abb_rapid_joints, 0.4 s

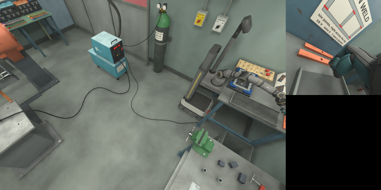R joints 41 46 46 68 -78 32 60, 697 -187 246, 34 -13 -93, 82 -44 36, 0, tips 18 37 68, 14 41 105, 5 37 63. Torso joints 391. Base. Camera -41 -1404 1325, -36 43 -83, 78 63 -2
MoveAbsJ [41.3,46.0,45.5,67.7,-78.1,31.7,59.5], vmax, fine, tool0;
g_MoveTo 0.0;
Set_thumb [17.7,37.2,67.8];
Set_index [14.3,40.6,104.8];
Set_middle [4.9,36.6,62.8];
Set_torso [391.1];
Set_base [0.0,0.0,0.0];

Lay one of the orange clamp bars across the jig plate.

MoveAbsJ [37.9,62.0,51.2,48.8,-73.8,25.5,34.3], vmax, fine, tool0;
Set_thumb [18.0,37.5,67.9];
Set_index [14.2,40.8,104.9];
Set_middle [4.9,36.6,62.7];
Set_base [0.1,-0.2,0.0];
